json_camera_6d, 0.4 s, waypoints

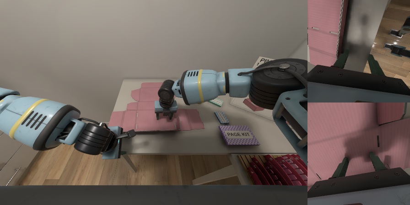R 60 87 597, 0 67 74, 100 -3 2, 64. L -138 193 474, 15 44 88, 4 89 -45, 58. Base. Head 0 48. Camera 516, 0 -67 -74
{"right": {"position": [0.060, 0.087, 0.597], "rotation": [-0.037, -0.743, 0.668, 0.999, -0.027, 0.025], "gripper": 0.064}, "left": {"position": [-0.138, 0.193, 0.474], "rotation": [0.988, -0.103, -0.119, 0.038, 0.891, -0.453], "gripper": 0.058}, "base": [0.000, 0.000, 0.000], "head": [-0.001, 0.837]}

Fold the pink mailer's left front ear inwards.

{"right": {"position": [0.060, 0.099, 0.609], "rotation": [-0.039, -0.737, 0.675, 0.999, -0.027, 0.028], "gripper": 0.064}, "left": {"position": [-0.145, 0.178, 0.493], "rotation": [0.989, -0.090, -0.119, 0.036, 0.917, -0.398], "gripper": 0.058}, "base": [0.000, 0.000, 0.000], "head": [-0.001, 0.837]}
